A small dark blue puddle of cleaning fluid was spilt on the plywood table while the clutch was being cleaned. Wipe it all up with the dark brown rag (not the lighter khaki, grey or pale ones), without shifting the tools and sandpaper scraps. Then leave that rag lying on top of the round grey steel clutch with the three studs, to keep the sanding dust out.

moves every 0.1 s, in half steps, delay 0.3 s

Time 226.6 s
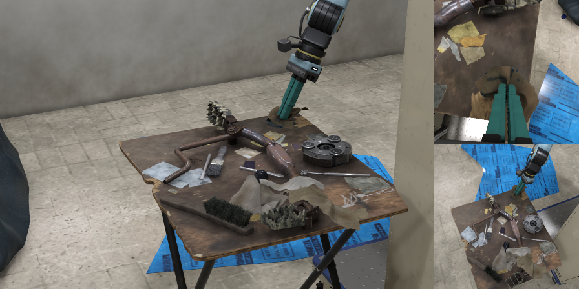C525 R530652617459589480457501590003e596562704

hold
R502484499
R503470498
R510468494
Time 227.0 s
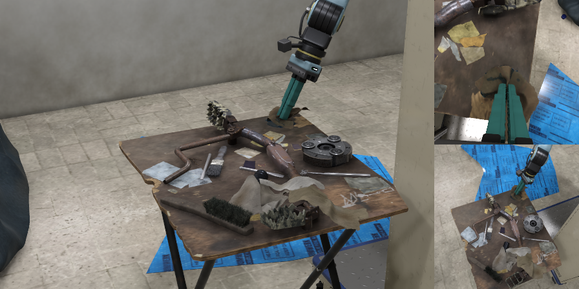C525 R530652617459589480457501590003e596562704

R517478490e508500502
R520496491e514512496
R517516493e512518493
R510526494e508520490
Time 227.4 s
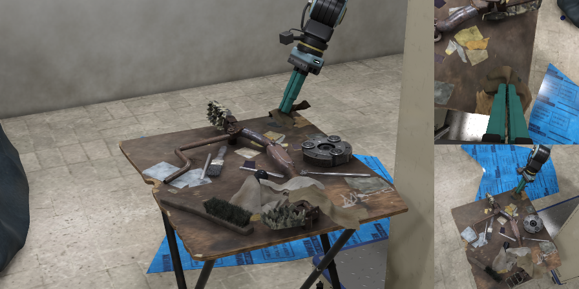C525 R532647616459589480457500590003e595559705

R505528497e506518490
R500518500
R499506498
R496500498
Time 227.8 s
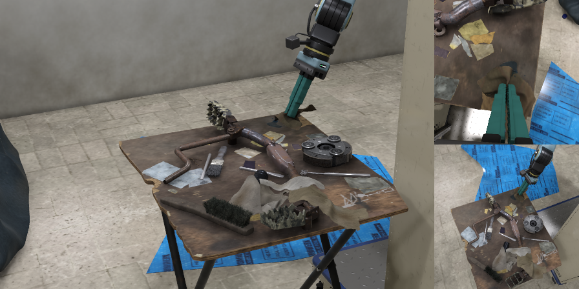C525 R535651615459589480457501590003e598562704

R492500498
R490500499
R490500499
R487500498
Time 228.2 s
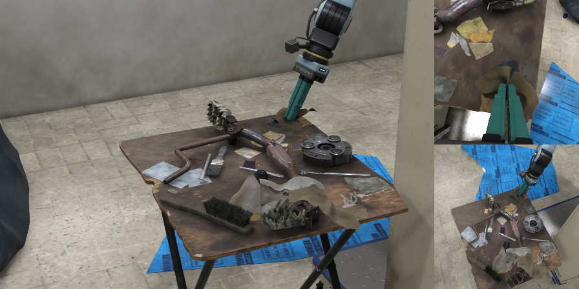C525 R534652615459589480457501590003e598564703

R486500496
R486500496
R489500497
R489500497e494506494
